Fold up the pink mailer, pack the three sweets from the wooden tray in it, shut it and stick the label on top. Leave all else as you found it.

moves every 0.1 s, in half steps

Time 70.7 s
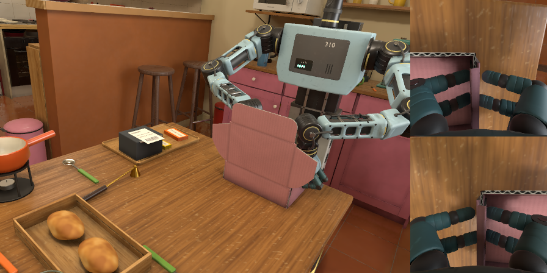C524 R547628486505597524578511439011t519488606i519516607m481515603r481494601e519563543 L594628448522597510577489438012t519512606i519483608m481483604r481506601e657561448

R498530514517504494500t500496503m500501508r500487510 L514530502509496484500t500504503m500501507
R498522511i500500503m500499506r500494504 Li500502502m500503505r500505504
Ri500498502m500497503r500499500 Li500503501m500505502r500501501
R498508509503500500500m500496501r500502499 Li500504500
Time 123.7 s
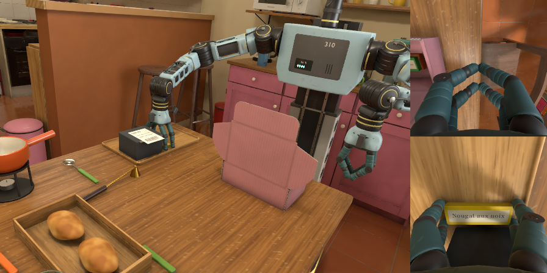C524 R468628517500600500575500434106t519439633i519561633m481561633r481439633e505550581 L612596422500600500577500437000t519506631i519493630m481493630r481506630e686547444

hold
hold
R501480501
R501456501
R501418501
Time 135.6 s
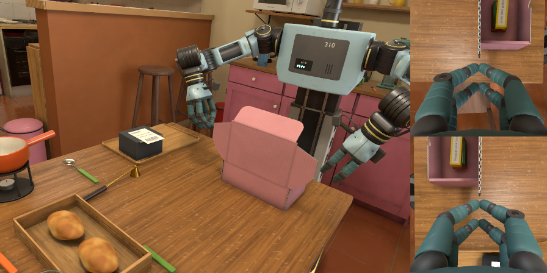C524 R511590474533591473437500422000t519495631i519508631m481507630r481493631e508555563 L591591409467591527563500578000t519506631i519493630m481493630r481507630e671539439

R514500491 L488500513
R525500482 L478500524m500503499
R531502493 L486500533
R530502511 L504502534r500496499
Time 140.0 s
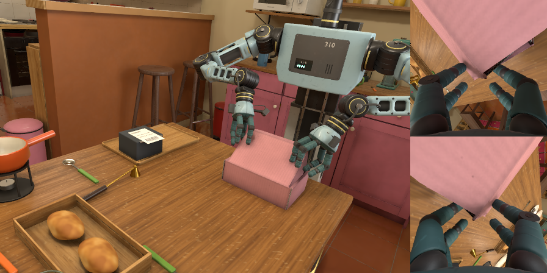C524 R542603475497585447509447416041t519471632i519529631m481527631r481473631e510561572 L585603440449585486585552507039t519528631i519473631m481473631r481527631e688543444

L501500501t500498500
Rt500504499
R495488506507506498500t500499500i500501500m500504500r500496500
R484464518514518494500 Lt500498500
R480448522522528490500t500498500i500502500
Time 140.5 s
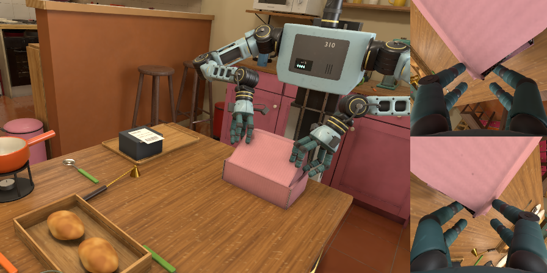C524 R541601476496586449506449414042t518471631i519529631m481529631r481471631e509560572 L585603440449585486585552507039t519527631i519472631m481473631r481527631e688543444

R487446523526534489500
R497454519528536487500t500498500
R509462514528538487500t500499500 Li500502499
R517470511529538489500i500501500 Lt500499499
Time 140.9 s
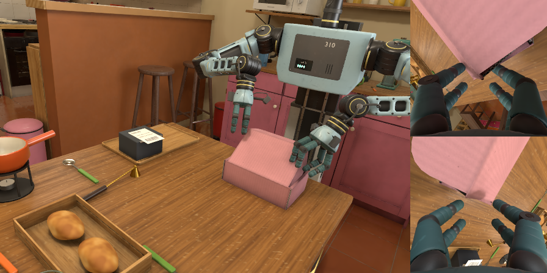C524 R540594479494593463485463408045t518469631i519530631m481531631r481469631e509559566 L585603440449585486585552507039t519527631i519472631m481473631r481527631e688543444

R522474509529538489500
R524476509528536487500e513494436 Lt500500499i500503499
R526478507528536487500e507482439 Li500503500
R537480501528536487500e508472432 L500500503
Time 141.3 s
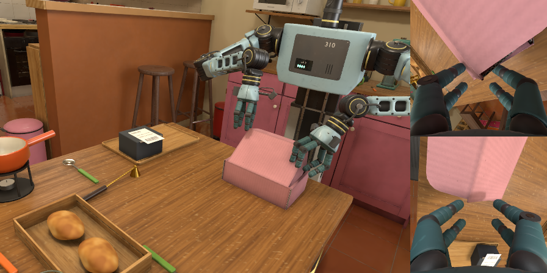C524 R544590481495598480463480409045t518469631i519531631m481531631r481469631e511558555 L585603439449585486585552507039t519527631i519472631m481473631r481527631e688543444

R555486488528536487500e513464420
R575496471528534487500e525462407 Lt500500501i500503500
R596504455525532488500e536456395
R592520462514526494500e533458414
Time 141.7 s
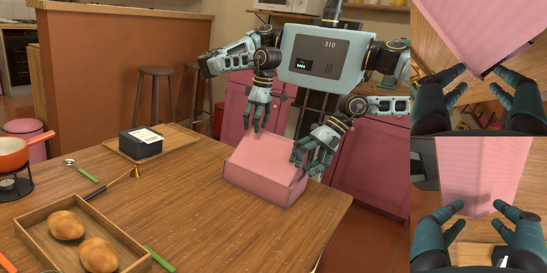C524 R555589477499600497445497417045t518469631i519531631m481531631r481469631e515552540 L585603440449585486585552508039t519527631i519472631m481473631r481527631e688543444

R569538484496516507500e515474457 Li500503500
R538542505486508512500 Lt500506500i500497500m500494500r500506500
R516528512486502509500 Lt500508500i500496500
Lt500506500i500495499
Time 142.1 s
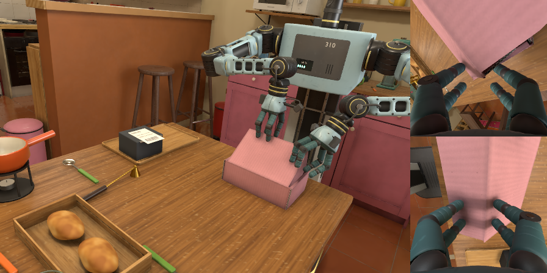C524 R564594475495600495439493421046t518469631i519531631m481531631r481469631e517549535 L585603440449585486585553508044t519531631i519471631m481470631r481530631e688543444

Lt500502500i500496500
Li500498500
R500502503
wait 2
L505488488498506496500
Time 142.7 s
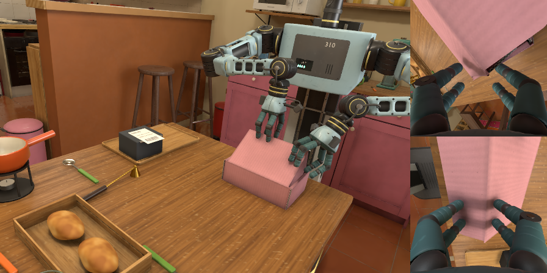C524 R564595475494600493439491421046t518469631i519531631m481531631r481469631e516550536 L585603440449585486585552507050t519533631i519467631m481467631r481532631e688543444

Ri500500499m500500499 L515468462498518487500
L513458450498528479500
L499462450497534473500
L479474464496536472500
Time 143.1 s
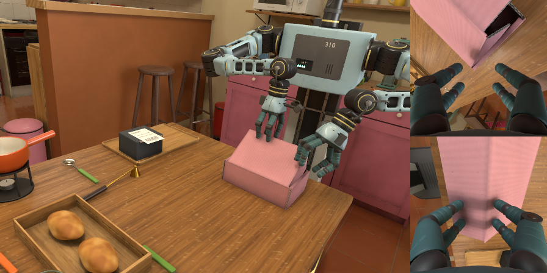C524 R564595475494600493439491421046t518469631i519531631m481531631r481469631e516550536 L587598433456589491590544496050t519533631i519467631m481467631r481532631e687539442

L463484475496538472500
Rr500499499 L457492482496538472500
Rm500500501 L453494484496538472500
L450496487496536472500
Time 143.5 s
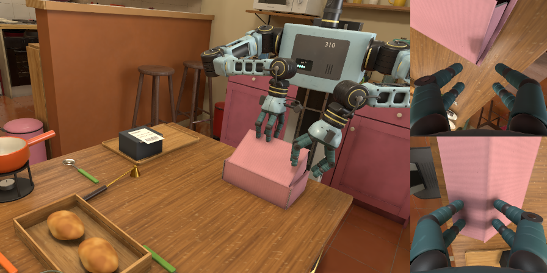C524 R564595475495600494439492421046t518469631i519531630m481531630r481469631e517550536 L582597429468595497592531477050t519533631i519467631m481467631r481532631e673537439

Ri500499501 L447500490496536472500
Rr500500501 L437508494495536473500
L422522502495536473500
L407538513496534475500
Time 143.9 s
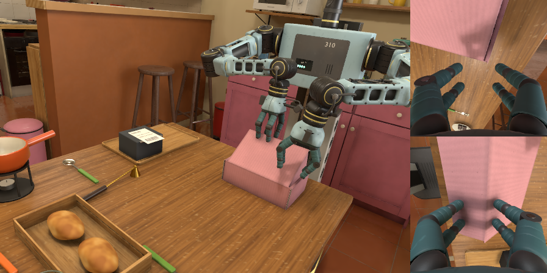C524 R564595475494600493439491421046t518469631i519531631m481531631r481468631e516550536 L571598427486599501588513455050t519533631i519467631m481467631r481532631e654537440

Rr500501500 L398554520495534476500
L409574525495528479500
L436596526494520486500
L467592521495510493500
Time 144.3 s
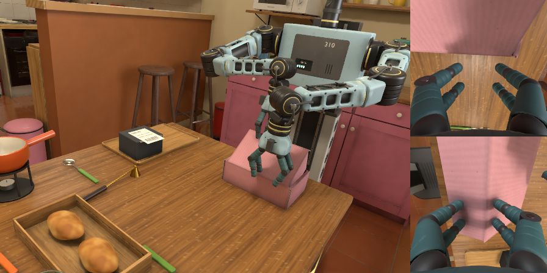C524 R564595475495600493439491421046t518469631i519531631m481531631r481469631e516550536 L556610430499600501580502440050t519533631i519467631m481467631r481532631e629541451

L488562513
hold
Rm500499499 L501508501
hold
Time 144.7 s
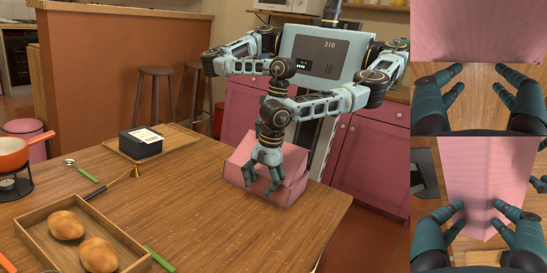C524 R564595475495600493439491421046t518469631i519531631m481531631r481469631e516550536 L554618431500600500579500439050t519533631i519467631m481467631r481532631e625545456

hold
R498506496490500508500 L506498508500502500500
R492514490482500514500i500499499 L510498512e508496491
R488520484482500514500 Le507494493
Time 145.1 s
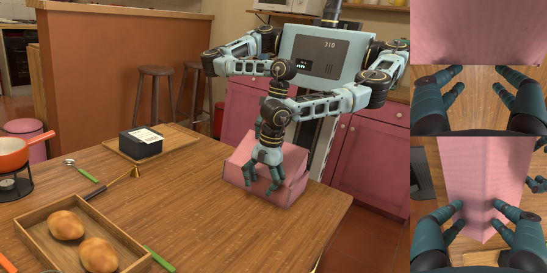C524 R563596475492599489439486422046t518468631i519531631m481531630r481468631e516550536 L554618432500600500579500438050t519533631i519467631m481467631r481532631e626545455

R483522480
R482524475500502500500m500501501
R481524477504502496500i500501500 L503500503
R490528488497500503500i500499501m500499501
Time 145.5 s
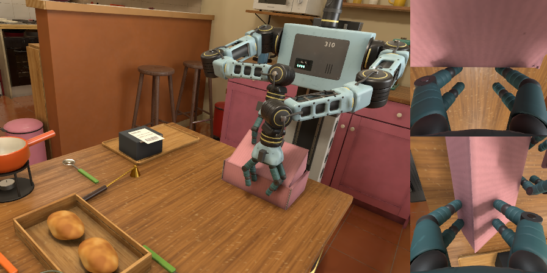C524 R561600471489599487439483422048t518467631i519531630m481531631r481467631e517551536 L555618432500600500579500438050t518533631i519467631m481467631r481532631e626544454

R500534500484500512500t500505499i500494500m500493499r500507499 Lt500499499
R508534510477500519500t500507499i500491499m500490498r500510499
R510530512475500518500
R510526512477500517500i500494499m500493499
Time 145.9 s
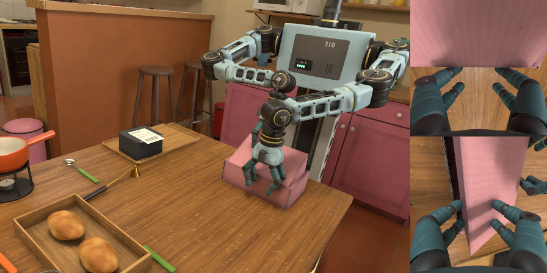C524 R561605471480595475442468425043t518469631i519528630m481529630r481469631e517553538 L555618432500600500579500438049t518533631i519467631m481467631r481532631e626544454

R512524514481500515500i500494499
R509518511486500512500t500504499r500507499
R507510507t500502499i500496499m500496499r500504499
Rt500501500i500497500m500497500r500502500 Lt500500501
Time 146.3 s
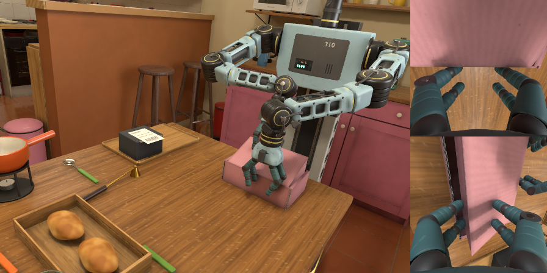C524 R561607472474591467444459428043t518470631i519530630m481530631r481470631e517555539 L555618432500600500579500438049t518533631i519467631m481467631r481532631e626544454

Rt500499500i500498500m500498500r500501500
Ri500498500m500498500r500501500
Ri500498500m500498500r500501500
Ri500498500r500501500
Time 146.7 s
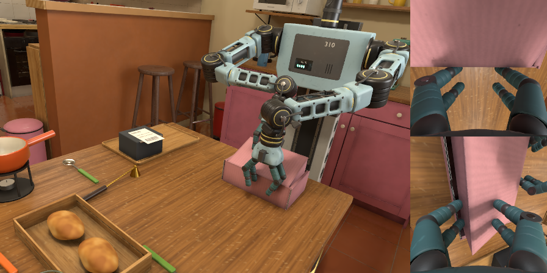C524 R562607473474591468444459428047t518468631i519531631m481531631r481468631e517555539 L555618432500600500579500438050t518533631i519467631m481467631r481532631e626544454

Rt500502500i500495499m500495499r500503499 Lt500501500
R501500501t500503500i500493499m500493499r500506499
R503502503503500497500i500495499m500495499r500505499
R505506507514500488500t500501500i500499500m500499500r500501500
R509510511525500479500t500498500i500502500m500502500r500498500e499496499 Lt501500499
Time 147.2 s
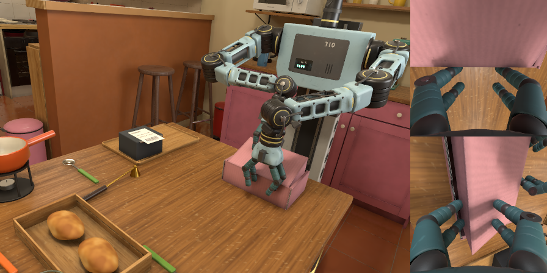C524 R562608473476592469443461427047t518468631i519531631m481531631r481468631e517555539 L555618432500600500579500438050t518533631i519467631m481467631r481532631e626544454

R508514512533500473500i500502500m500502500
R508516510537500471500 L506490497
R505518507538500470500 L518458481i500500499
R504518504534500472500 L537424463
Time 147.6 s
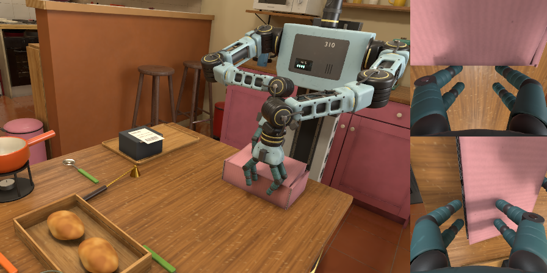C524 R563610475490599488439485422052t518466631i519534631m481535631r481466631e517555538 L556616431500600500579500438050t519533630i519467631m481467631r481532631e627543453

R504518504525500479500 L563412449t499500501i500499500
R500508506516498488500t500507500i500493500m500493500r500507500 L587418449t499493500i500507500m500507500r500493500
R486476512516486501500t500512500i500488500m500488500r500512500 L607440478t499488500i500511500m500512500r500488500e614468444
R474450517517478508500t500512500i500488500m500488500r500512500 L609462508t500488500i500512500m500512500e615478454
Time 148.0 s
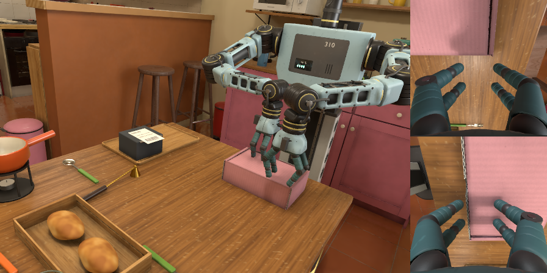C524 R563611476499600501440500420042t518471631i519530631m481531631r481470631e518555537 L568603424499600500579500438040t518528631i519471631m481472631r481528631e642537444

R475450515t500501500i500496500m500495500r500504500 L580480519t500488500i500512500m500513500r500488500e585484472
R485470511507490504500t500509497i500486496m500486496r500514496 Lt500496500i500510500m500506500r500495500
R495488506t500503500i500496500m500495500r500503500 L516496506t500495500i500504500m500505500r500495500
Rt500511498i500486496m500486496r500515496 Lt500499500m500501500r500499500
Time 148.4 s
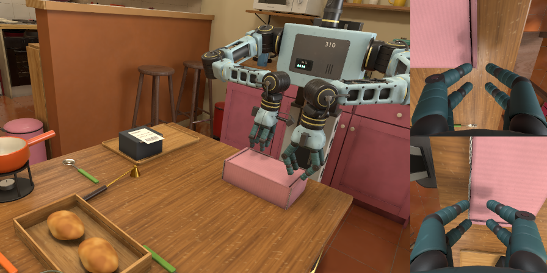C524 R559605477495600506447502415021t518481630i519518629m481519630r481482630e517552536 L578600426499600500579500438019t518518631i519483631m481482631r481518631e653535440

Rt500498501i500502501m500502501r500498501 Lt500494498i500507497m500510496r500491497
Rt500507498i500489497m500489497r500511497 Lt500499500i500501500m500502500r500499500
Rt500496501i500506502m500505502r500494502 Lt500493498i500511497m500511496r500489497
Ri500505502 Lt500489496i500518493m500517493r500483493
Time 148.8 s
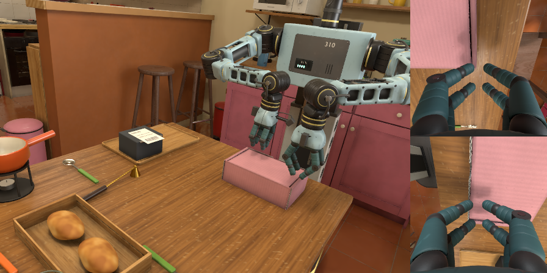C524 R559605477495600506447503415013t518484629i519513629m481514629r481487629e517552536 L578600426500600500579500438013t518515630i519486630m481487630r481514630e653535440

R500500503 L500500503t500499500i500502500m500503500r500497500
Rt500498501 Lt500504502i500494503m500493503r500506503
Li500490504
R500500503 Lm500493502r500506502
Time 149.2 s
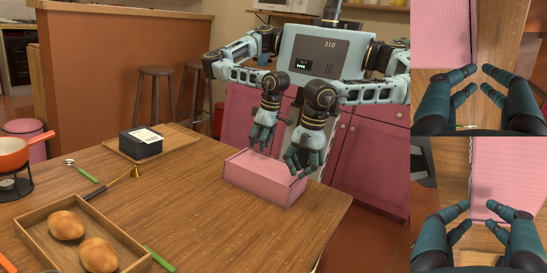C524 R559605477495600506447503415024t518480631i519520631m481519631r481481631e517552536 L578600426500600500579500438009t518513630i519488630m481489630r481512630e653535440

hold
Lt500501500
hold
R482494511507486507500 L525500517
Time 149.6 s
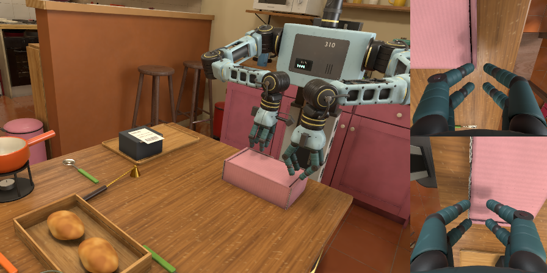C524 R559605478495600506447503415024t518480631i519520631m481519631r481480631e517552536 L578600426500600500579500438013t518515631i519485631m481485631r481515631e653535440

R456488525519466515500 L560500541
R434482537531450523500e488454489 L569500549
R424482545538442527500e484426485 L551500536
R419484545540438528500e488408478
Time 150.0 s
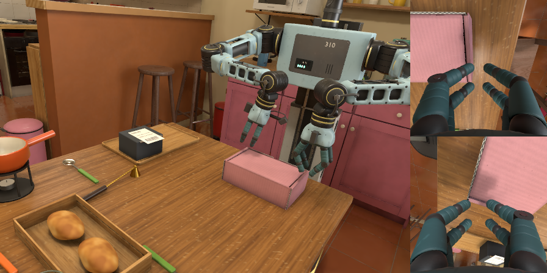C524 R549603484479596519472512405024t518480631i519520631m481519631r481480631e515545535 L587601432499600500579500438013t518515631i519485631m481485631r481515631e662535439

R413488539541438529500e492416482
R414492532541438529500e503422476
R418496525542436528500e511428473 L500498503
R420500516541436529500e516440471
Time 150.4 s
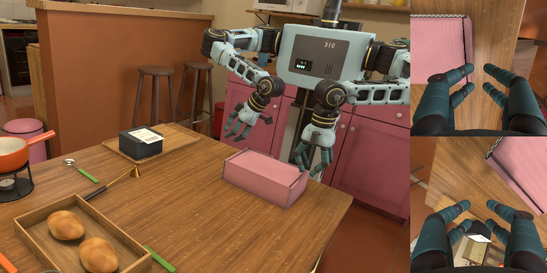C524 R534602489456585528504532405024t518480631i519520631m481519631r481480631e515532532 L587601433500600500579500438013t518515631i519485631m481485631r481515631e663535439

R420502511541436529500
R420506505541438529500
R421506504540438528500
R422508502540436528500
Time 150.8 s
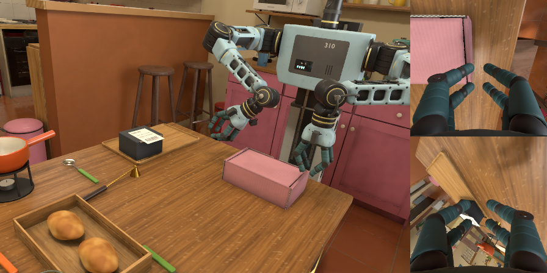C524 R520603489433570525528555421024t518480631i519520631m481519631r481480631e517527529 L587601433500600500579500438013t518515631i519485631m481485631r481515631e663535439

R422508505540436528500
R422510505541434529500
R422510505538436529500
R422510505538436529500
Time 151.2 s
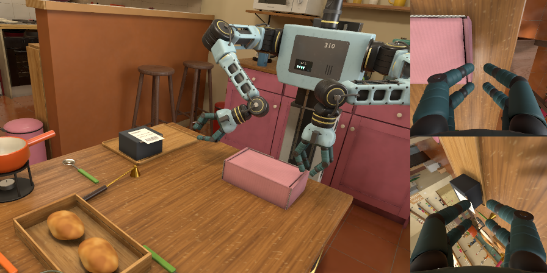C524 R507604489416553511541576450024t518480631i519520631m481519631r481480631e517525529 L587601433500600500579500438013t518515631i519485631m481485631r481515631e663535439

R422510505540436528500e478508524
R422512505540434528500e468520541
R424514506540434528500e460530556 Le499502501
R428526505540434528500e463536558
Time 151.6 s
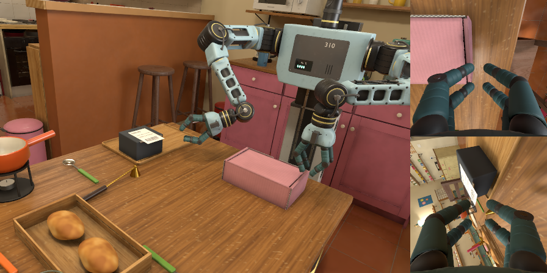C524 R493606489409539489540590484024t518480631i519520631m481519631r481480631e513527534 L587601433500600500579500438013t518515631i519485631m481485631r481515631e663535439

R436538501538436529500e467546560 Le497494500
R453540501532448524500e478542545
R475526501519468515500e487526529
R490512502509484508500e494514516
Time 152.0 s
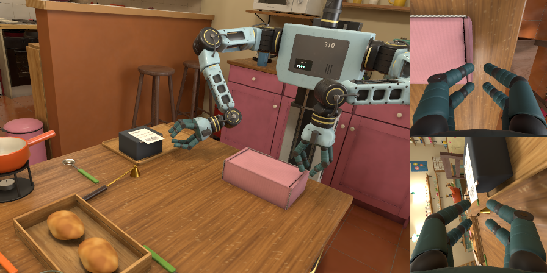C524 R486612488410531470530595509024t518480631i519520631m481519631r481480631e508533542 L587601433500600500579500438013t518515631i519485631m481485631r481515631e663535439

Re499506504
hold
hold
R473504491e495514514
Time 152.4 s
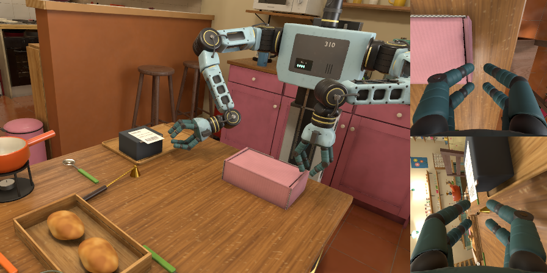C524 R485612488410531469529595510024t518480631i519520631m481519631r481480631e508534543 L587601433500600500579500438013t518515631i519485631m481485631r481515631e663535439

R445506480499502499500e493524523
R435506479e490528532
R445502483e491526530
R466500490500500500500
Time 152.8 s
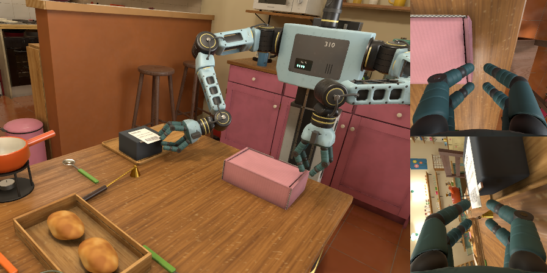C524 R476613485410531470530595509024t518480631i519520631m481519631r481480631e507538547 L587601433500600500579500438013t518515631i519485631m481485631r481515631e663535439

hold
hold
Rt500505500i500495500m500496500r500505500
hold
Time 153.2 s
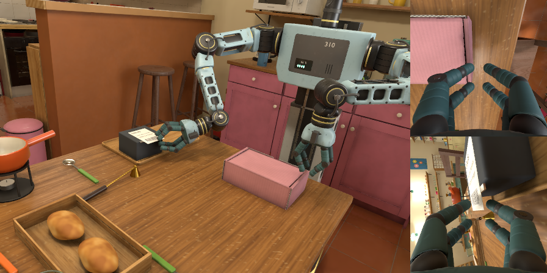C524 R475613484410531470529595510023t518481631i519519631m481519631r481481631e506539548 L587601433500600500579500438013t518515631i519485631m481485631r481515631e663535439

Rt500505500m500496500
Rt500505500i500495500m500496500r500505500
Rt500505500i500495500m500496500r500505500
Rt500505500i500495500m500496500
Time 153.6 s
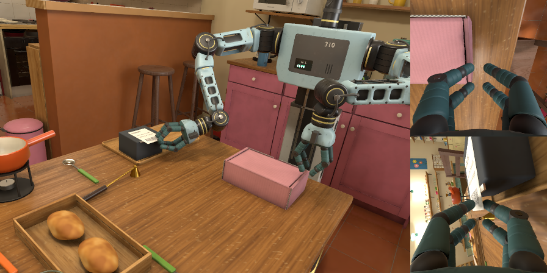C524 R475613484410531470529595510010t518487631i519513631m481514631r481487631e506539548 L587601433500600500579500438013t518515631i519485631m481485631r481515631e663535439

Rt500505500i500495500m500496500r500505500
Rt500505500i500495500m500496500r500505500
Rt500505500i500495500m500496500r500505500
Rt500504500i500495500m500496500r500505500
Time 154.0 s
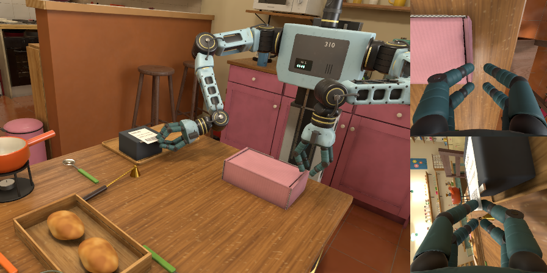C524 R475613484410531470529595510000t518493631i519508631m481510631r481492631e506539548 L587601433500600500579500438013t518515631i519485631m481485631r481515631e663535439

Rt500501500m500496500
Rt500500499m500496500
Rt500508496i500491495m500492496r500508496
Rt500519490i500475485m500476486r500525485
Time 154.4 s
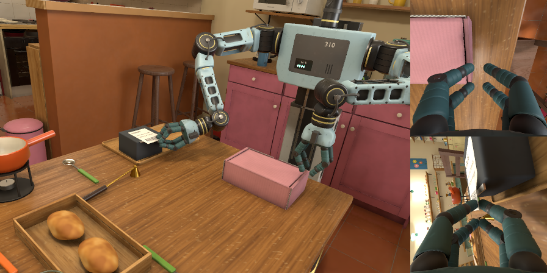C524 R475613484410531470529595510000t518493631i519507631m481507631r481495631e506539548 L587601433500600500579500438013t518515631i519485631m481485631r481515631e663535439

Rt500529482i500463471m500464472r500537471
Rt500530479i500460466m500462468r500539466
Rt500529480
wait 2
R507490498
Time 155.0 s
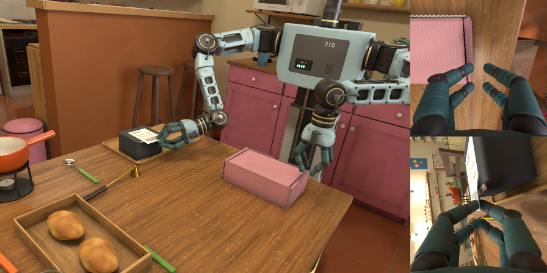C524 R474613484410531470529595510000t518496630i519505631m481506630r481496630e506539548 L587601433500600500579500438013t518515631i519485631m481485631r481515631e663535439

R512480492e497498506
R522458485e495502514
R530438479500498500500e490498529
R527430479500486500500e484492547
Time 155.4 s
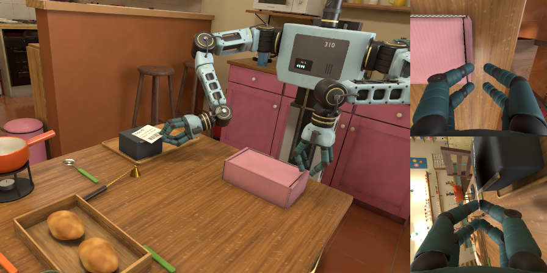C524 R478606482410532469530595510000t518496630i519505631m481506630r481496630e505538551 L587601433500600500579500438013t518515631i519485631m481485631r481515631e663535439

R522432482499470501500e480486563
R520436483499458501500e479476573
R523440486499454501500e482474576
R532446489499452501500e488482576
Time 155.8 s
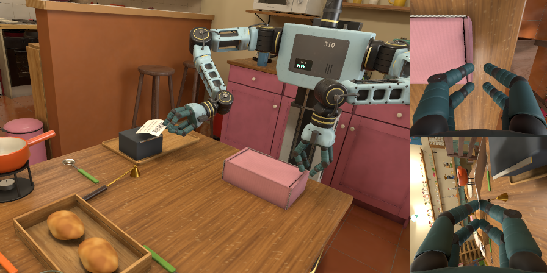C524 R482596478419532450527595516000t518496630i519505631m481506630r481496630e502535562 L587601433500600500579500438013t518515631i519485631m481485631r481515631e663535439

R542454490499452501500
R559464492499452501500
R573474494499452501500
R586484497500452500500e502502548
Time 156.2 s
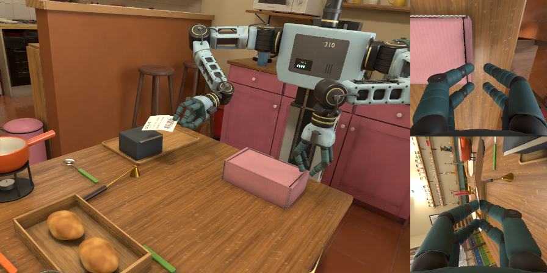C524 R490590476433531432522595522000t518496630i519505631m481506630r481496630e501532573 L587601433500600500579500438013t518515631i519485631m481485631r481515631e663535439

R593490499500452500500e504508547
R599496498500452500500
R602498498499452501500
R603498500499452501500
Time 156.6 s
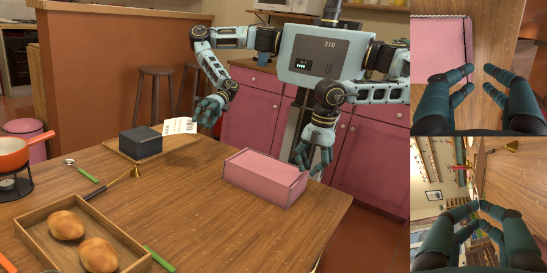C524 R508589476457531415514595527000t518496630i519505631m481506630r481496630e501533580 L587601433500600500579500438013t518515631i519485631m481485631r481515631e663535439

R603500500500452500500
R606500497500452500500t500527481i500461465e502510518
R606502494499452499500
R610506489499452499500
